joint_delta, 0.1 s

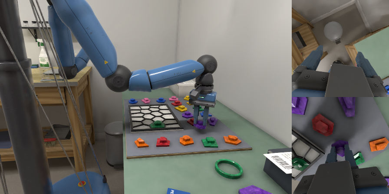R joints 17 22 83 0 -105 -58, 546 -362 58, 0 0 -100, 66 -75 0, 24. L joints 40 -5 137 0 -106 -3, 357 448 177, 33 28 -90, 61 -79 -2, 94. Torso joints 694. Base. Camera 75 -895 377, 38 87 -31, 92 -40 1

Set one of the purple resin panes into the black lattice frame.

R473479550499471642476 L501500500500500500500 B500500500
